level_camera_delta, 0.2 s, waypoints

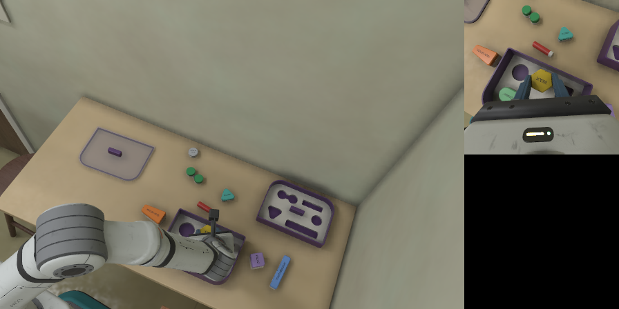R 28 1079 396, -7 81 59, 99 -1 12, 42. Base. Camera 1140, 8 85 52, 100 -9 0

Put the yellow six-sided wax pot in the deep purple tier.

R499505499499500500490
